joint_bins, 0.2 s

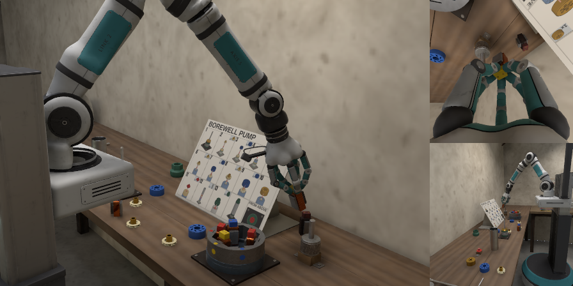R joints 30 25 115 0 17 -9, 554 -285 194, 33 -19 -93, 87 -32 37, 15, tips 0 -17 146, 16 -5 146, 9 12 146, -9 12 146, -17 -6 146. Torso joints 724. Base. Camera -412 -896 638, 70 66 -28, 69 -72 2

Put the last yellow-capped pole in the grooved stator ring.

126 119 135 127 161 105 1 128 128 128 128 128 128 128 128 128 128 128 128 128 128 128 128 128 128 128
